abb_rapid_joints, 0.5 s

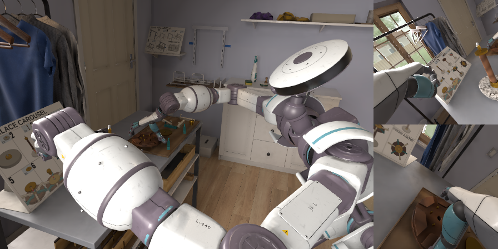R joints 108 75 -74 114 53 -73 64, 737 -444 843, 0 0 -100, 93 -36 0, 119, tips 20 -44 130, 30 158 132, 6 159 133. L joints 124 50 -70 85 98 -53 -13, 912 201 1064, 24 -23 -94, -66 67 -33, 0, tips 45 -96 117, 40 -136 150, 7 -49 81. Torso joints 288. Base. Camera 538 864 1469, 0 -93 -37, -100 -1 4
T_ROB_R: MoveAbsJ [108.4,75.0,-73.8,113.6,52.9,-73.0,63.9], vmax, fine, tool0;
T_ROB_R: g_MoveTo 119.0;
T_ROB_R: Set_thumb [20.3,-43.6,130.3];
T_ROB_R: Set_index [30.0,158.4,131.9];
T_ROB_R: Set_middle [5.8,159.1,132.9];
T_ROB_L: MoveAbsJ [124.1,49.8,-70.1,85.1,98.2,-52.9,-12.9], vmax, fine, tool0;
T_ROB_L: g_MoveTo 0.0;
T_ROB_L: Set_thumb [44.7,-96.2,117.1];
T_ROB_L: Set_index [40.3,-136.2,149.6];
T_ROB_L: Set_middle [7.4,-49.5,80.7];
Set_torso [288.4];
Set_base [0.0,0.0,0.0];

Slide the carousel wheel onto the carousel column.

T_ROB_R: MoveAbsJ [108.0,77.1,-72.7,112.1,59.9,-64.6,47.8], vmax, fine, tool0;
T_ROB_R: Set_thumb [21.3,-43.2,130.8];
T_ROB_R: Set_index [29.5,158.7,132.0];
T_ROB_R: Set_middle [5.9,158.4,132.6];
T_ROB_L: Set_thumb [44.6,-95.9,116.9];
T_ROB_L: Set_index [40.2,-136.4,149.5];
T_ROB_L: Set_middle [7.4,-49.5,80.6];
Set_base [0.0,-0.1,0.0];
